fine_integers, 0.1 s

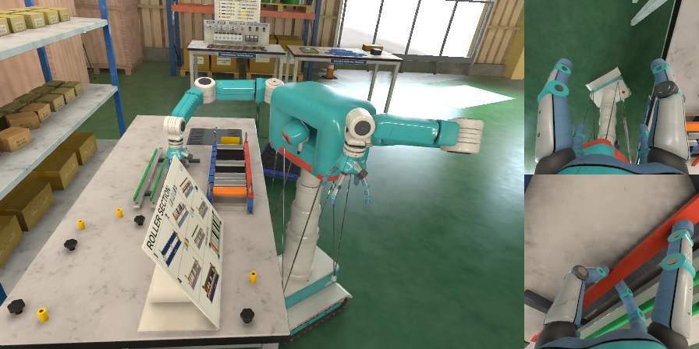R 547 -239 873, 0 0 -100, 87 -50 0, 14, tips 0 -13 122, 92 0 112, 0 14 123, -93 0 111. L 276 421 1068, 0 0 -100, 96 27 0, 126, tips 0 73 123, 73 0 123, 0 -73 123, -73 0 123. Base. Camera 976 961 1586, -51 -70 -49, -83 56 6
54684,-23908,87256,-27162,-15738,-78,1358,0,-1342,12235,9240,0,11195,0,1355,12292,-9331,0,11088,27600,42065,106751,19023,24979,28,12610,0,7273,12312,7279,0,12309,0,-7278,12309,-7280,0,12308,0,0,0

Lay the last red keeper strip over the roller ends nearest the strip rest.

54687,-23886,87303,-27157,-15738,-88,0,0,857,10727,8476,0,11751,0,-1939,9775,-8845,0,11474,27597,42068,106754,19022,24979,29,12610,0,7273,12311,7279,0,12309,0,-7278,12309,-7280,0,12308,0,0,-1
